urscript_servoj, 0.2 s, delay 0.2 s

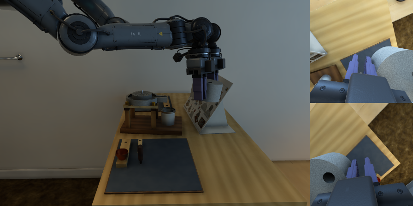R joints 39 -11 -30 57 11 -97 44, 604 -28 309, 7 -15 -99, -43 -89 11, 19. L joints 41 -10 1 52 1 -87 -20, 661 112 295, 10 -16 -98, -42 -90 10, 19. Torso joints 720. Base. Camera 552 -757 528, -13 94 -32, 99 13 -1
servoj([0.6887, -0.1938, -0.5271, 0.9872, 0.1976, -1.6912, 0.7750]) # right
rq_move(204) # right
servoj([0.7140, -0.1829, 0.0160, 0.9075, 0.0168, -1.5152, -0.3473]) # left
rq_move(204) # left
set_torso([0.720])
set_base([0.000, 0.000, 0.0000])

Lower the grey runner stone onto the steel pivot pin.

servoj([0.7103, -0.2114, -0.5404, 0.9590, 0.1929, -1.6881, 0.7786]) # right
rq_move(194) # right
servoj([0.7175, -0.1954, -0.0005, 0.9135, 0.0206, -1.5230, -0.3371]) # left
rq_move(193) # left
set_base([-0.002, 0.013, 0.0435])
